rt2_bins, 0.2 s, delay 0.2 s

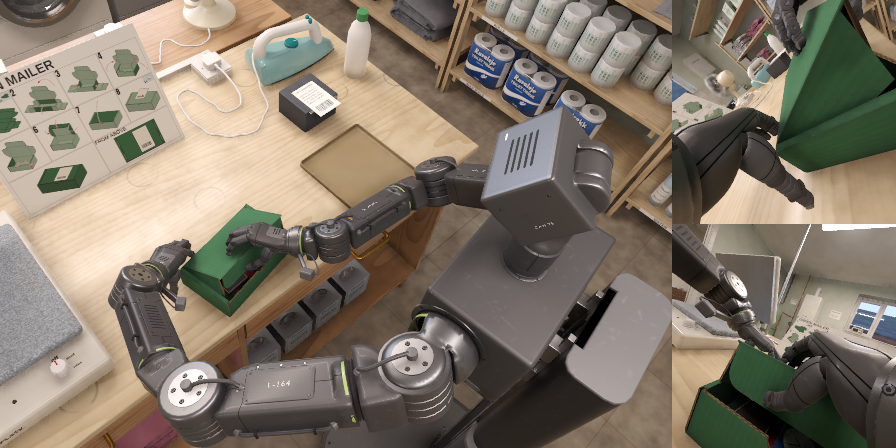R 504 148 971, 39 54 -75, 80 21 57, 37, tips 15 13 104, 18 62 105, 3 64 105, -10 63 103, -24 60 91. L 598 230 902, 9 -19 -98, -42 88 -21, 81, tips 13 11 103, 20 -78 107, 3 -90 105, -10 -90 102, -24 -87 86. Base. Camera 49 502 1945, 31 -47 -83, -76 -65 9

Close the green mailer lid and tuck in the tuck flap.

0 126 128 125 128 128 128 187 128 128 128 128 127 128 128 128 128 128 129 128 128 128 128 128 128 128 128 128 128 0 128 128 128 127 127 127 128 128 128 128 128 128 128 128 128 128 128 128
